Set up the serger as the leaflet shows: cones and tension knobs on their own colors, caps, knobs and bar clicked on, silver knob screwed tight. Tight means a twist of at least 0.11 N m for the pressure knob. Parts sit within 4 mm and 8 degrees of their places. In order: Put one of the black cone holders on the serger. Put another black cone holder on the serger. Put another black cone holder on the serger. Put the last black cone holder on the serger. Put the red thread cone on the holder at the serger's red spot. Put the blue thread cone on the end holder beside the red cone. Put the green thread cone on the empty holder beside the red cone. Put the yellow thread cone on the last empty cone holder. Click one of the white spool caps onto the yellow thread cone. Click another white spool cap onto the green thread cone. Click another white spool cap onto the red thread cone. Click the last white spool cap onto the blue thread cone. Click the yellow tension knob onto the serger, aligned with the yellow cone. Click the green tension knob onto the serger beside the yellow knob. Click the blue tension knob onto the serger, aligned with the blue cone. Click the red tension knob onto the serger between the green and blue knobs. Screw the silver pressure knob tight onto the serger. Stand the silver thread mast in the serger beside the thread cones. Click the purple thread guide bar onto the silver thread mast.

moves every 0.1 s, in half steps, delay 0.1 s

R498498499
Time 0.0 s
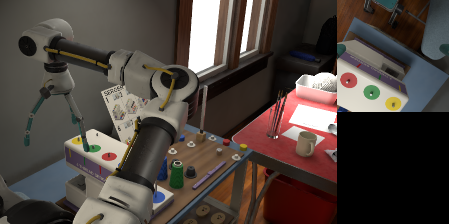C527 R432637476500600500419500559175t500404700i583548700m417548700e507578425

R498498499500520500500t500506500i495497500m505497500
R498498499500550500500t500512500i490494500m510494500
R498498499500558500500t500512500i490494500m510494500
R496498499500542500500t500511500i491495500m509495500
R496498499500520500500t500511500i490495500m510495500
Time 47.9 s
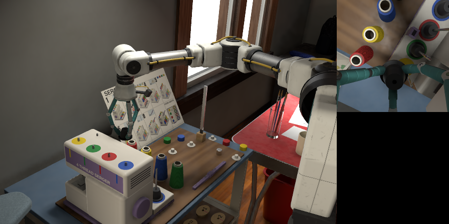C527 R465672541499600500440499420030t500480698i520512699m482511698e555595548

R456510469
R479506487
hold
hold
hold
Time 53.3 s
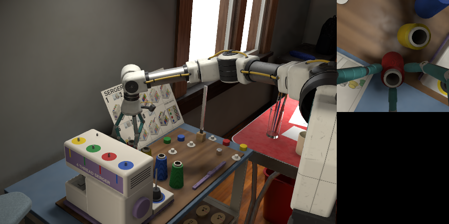C527 R472699569500600500439500421038t500475700i523513700m478512700e561606551

Rt500506498i491495497m509495497
Rt500512496i485491494m515491494
Rt500513496i484490494m517491494
R501494496m516491495
R501486496m515492495
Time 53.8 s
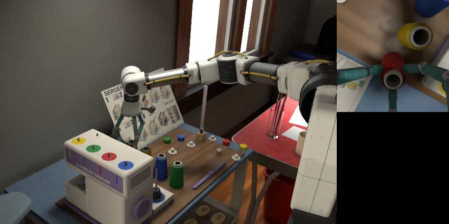C527 R472699569500600500439500421035t500476698i521512699m480511699e561606551

R502466494
R501440492
R499412480
R498388462e508450512
R496376440e504446510
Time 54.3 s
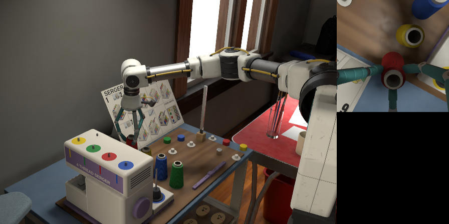C527 R472688567499600500439500421035t500476698i521513699m480511699e563601553

R497372423e505444509
R500378409e504448506
R502386399
R505396392
R508404385
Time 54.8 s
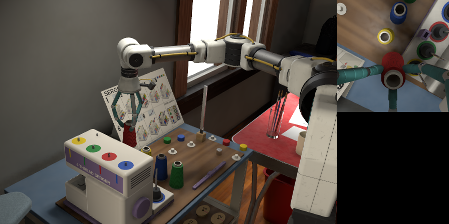C527 R472664550499600500439500421035t500476698i521513699m480511699e564590555

R516416375
R525430370
R539456367e502480501
R556484372
R561508391
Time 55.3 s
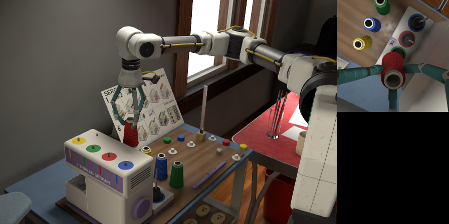C527 R477652524499600501439500421035t500476698i521513699m480511699e564585554

R555520423i485489495
R539520457
R521514480
hold
hold
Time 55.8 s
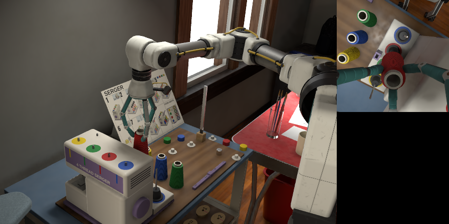C527 R485656515500600500439500421035t500476698i521512699m480511699e567587556

hold
hold
R501522496
R502552494
R504590495
R501612496e503552499
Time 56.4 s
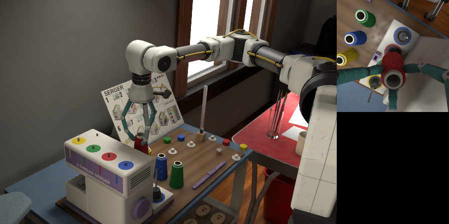C527 R485663515500600500439500421035t500476698i521512699m480511699e567591556

R501620496e504550500
R501612496
R501592496
R501568498
R501544498
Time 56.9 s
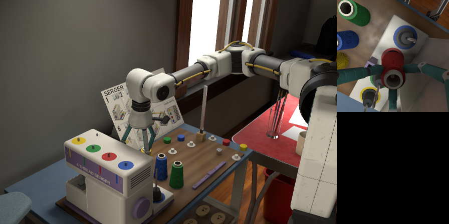C527 R485684514500600500439500421035t500476698i521512699m480511699e566600555

R503528497
hold
hold
hold
R501498498
hold
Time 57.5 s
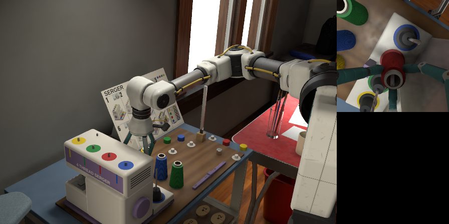C527 R485688515500600500439500421035t500476698i521512699m480511699e567602555

hold
R501494498t500506499i492494498m508496498
R501492496t500501500i500500501m500500501
R501488496t500499500i501500500m499500500
R501484496t500498500i501501500m499501500
R501468498t500498500i501501499m498501499
R504450501t500497500i502501500
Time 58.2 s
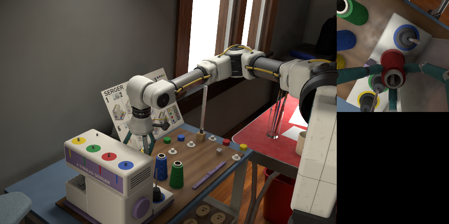C527 R485687515500600500439500421039t500474699i523513700m479512699e567601555

R515432521t500491500i507504500m491505500
R531426547t500490500i509505500m490506500
R547446575t500493501
R558476592t500497501e583484534
R562512598e587498531
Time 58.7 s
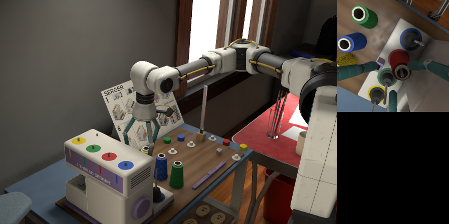C527 R490675523499600500439500421061t500463699i532519699m468519699e576596560

R560538598e578502525
R558560592e574516519
R551570583e561520514
R539568559
R525558534
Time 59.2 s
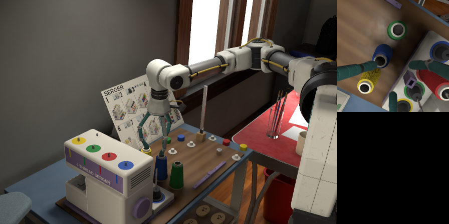C527 R501685542500600499439499421062t500462700i533519699m468519699e590598564

R512536513
hold
hold
R501498498
hold
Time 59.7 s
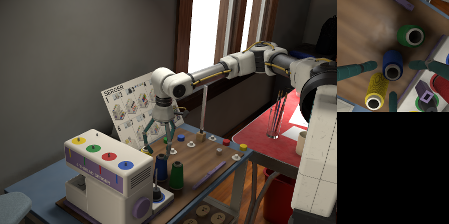C527 R503691545500600500439500421062t500462700i533519699m468519699e591600564

hold
R501528498t500506499i496497500m504497500
R501556498t500512499i491494500m509495500
R501556498t500512500i490494500m510494500
R499534497t500511500i490494500m510494500
Rt500501500i497499500m502499500
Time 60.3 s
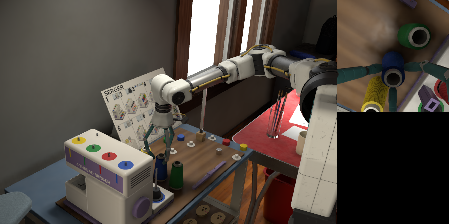C527 R503699545500600500439500421038t500475699i523513699m478513699e590603563

Rt500505498i492496498m506496498
Rt500510497i486492495m512493496
Rt500513496i484490494m515491495
hold
hold
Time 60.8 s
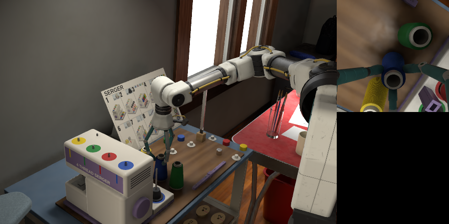C527 R503699545500600500439500421035t500476698i521513699m480512698e590603563

R501490498t500507499i491493497m508496498
R501480496t500508498i489492496m510495497
R502458490t500510498i487491496m512493497
R499434480t500507498i491493497m508496498
R497406464
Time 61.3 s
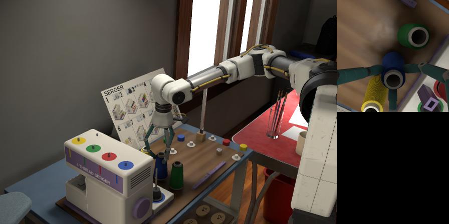C527 R503694544500600500439500421035t500476699i522513699m479512699e591602564

R494388450t500509498i489492497m510495497e490456503
R494380435t500510497i487491496m512493496
R493378426t500512497i485490495m514492495
R494382420i485489495
R493386415
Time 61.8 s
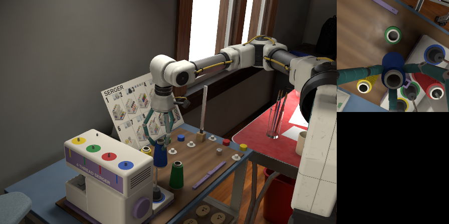C527 R501672533499600500439500421035t500476698i522512699m480512698e588593564

R492392408
R491402399
R489424388
R489452383
R492484402e451488482
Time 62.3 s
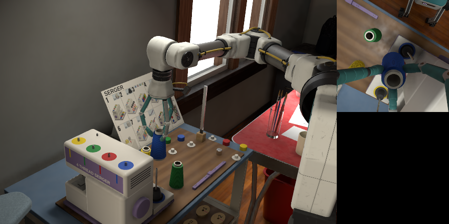C527 R499654513499600500439500421035t500476698i522512699m480512698e577587560

R495506431
R499512465
hold
R500502494
hold
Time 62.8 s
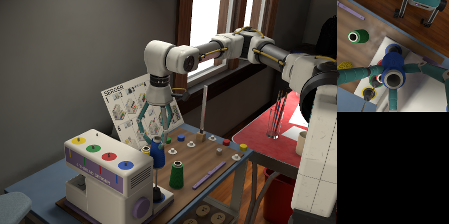C527 R499656504500600500439500421035t500476698i522512699m480512698e573587558

hold
hold
R501524496
R501554496
R501590496
R501610496
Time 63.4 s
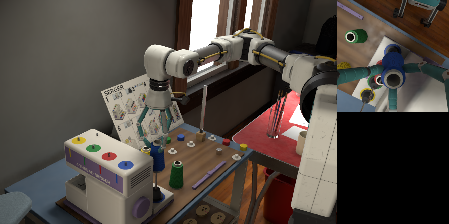C527 R499663504500600500439500421035t500476698i522512699m480512698e572590558

R501618496
R501614496t500511497i485488494m512492496e503552497
R501594496
R501570496
R501544496
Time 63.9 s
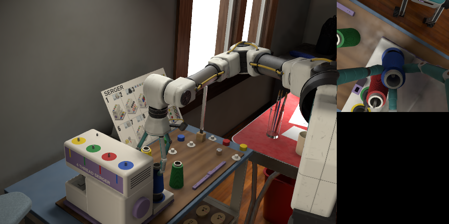C527 R499684504500600500439500421035t500476698i522512699m480511698e572600557

R501526496499500502500
hold
hold
hold
hold
R501496498t500506499i493494498m506496498
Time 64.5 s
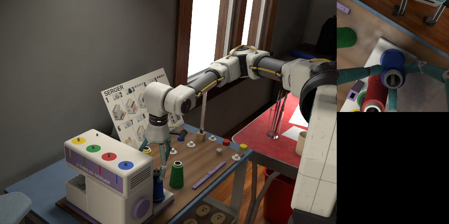C527 R499688504499600499439499421035t500476698i522512699m480511698e572602557

R501492498t500501500i500500501m500500501
R501488498t500499500i501500500m499501500
R501484498t500498500i501501500m499501500
R501468496t500498500i501501499m498501499
R504452500t500497500i502501500
R516434519t500491500i507504500m491505500
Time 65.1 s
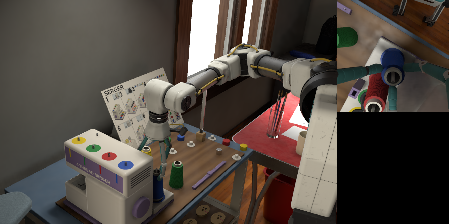C527 R499684504499600499439499421041t500473699i524514699m477513698e573600558

R533428546t500490500i508505500m491505501
R551446572m492505501
R562476588t500497501e599476533
R566514593501500498500
R564540593
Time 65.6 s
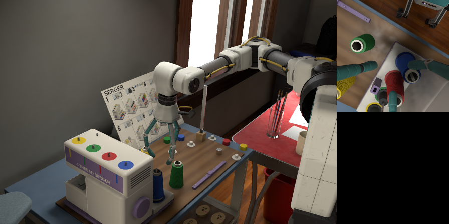C527 R507676518499600499439499421061t500462700i532518699m468519699e587595563

R560560587i501501501
R555570578
R541568558m499500500
R525558534
R512536513
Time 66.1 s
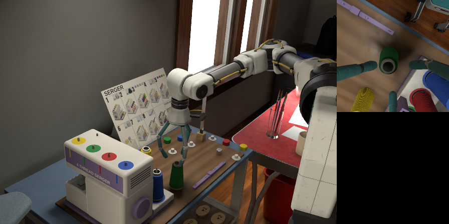C527 R517689533500600499439499421062t500463700i533519700m467519699e601599566

hold
R501504498
hold
hold
hold
R501530496t500506500i495497500m505498501
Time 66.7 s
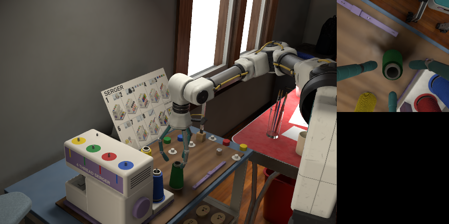C527 R518691533500600500439500421063t500463700i533519700m467519699e601600566

R503556497t500512500i490494500m509495501
R505556498t500513500i489494500m510494500
R502532501t500511500i489493500m511493500
Rt500504498i495497498m505497498
Rt500508497i489494496m511494497
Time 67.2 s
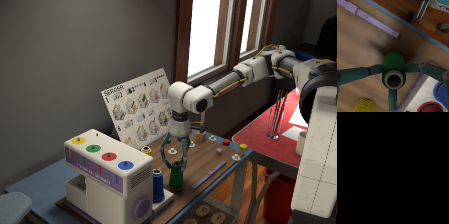C527 R518699533500600499439499421037t500476700i523513700m478512700e601603565

Rt500513496i483490494m516491495
R501500498m516491495
Rt500513497i482489495m516491495
R501498496t500508498i488492497m510494497
R501492496t500509498i487492496m511493496
R500480496t500511497i485491495m513492495
R491458496t500509498i487492496m512493496e496482500
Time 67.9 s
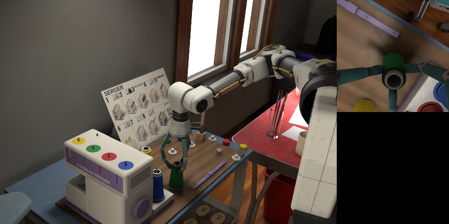C527 R518699533500600499439500421035t500477699i522513699m479512699e601603565

R479432494i488492496m511494497e487470501
R463402491
R449382488t500510497i486491495m512493496
R436372487t500512497i484490495m514492496
R426370485t500513496i483489494m516491494
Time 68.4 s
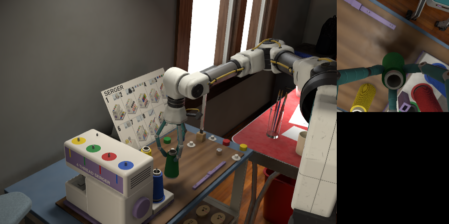C527 R510681532499600500439499421035t500477699i522513699m479512699e595596565

R416376483
R406382481m516491495
R396394480i483488494e407460473
R386410478e395460466
R376436476e389470455
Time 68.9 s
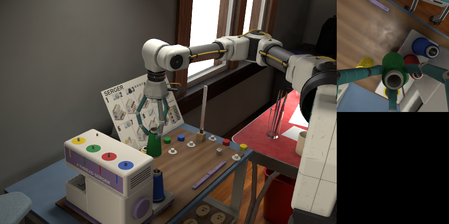C527 R491658529500600499439499421035t500477699i522513699m479512699e577588560

R372466474e387484450
R394490479
R426508485
R463508491
R484502496
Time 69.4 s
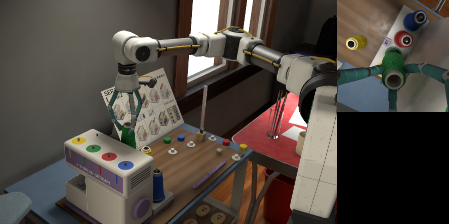C527 R472656526501600499439500421035t500477699i522513699m479512699e560586552

hold
hold
hold
hold
R503524497
R503554497t500512497i483487494m517492495
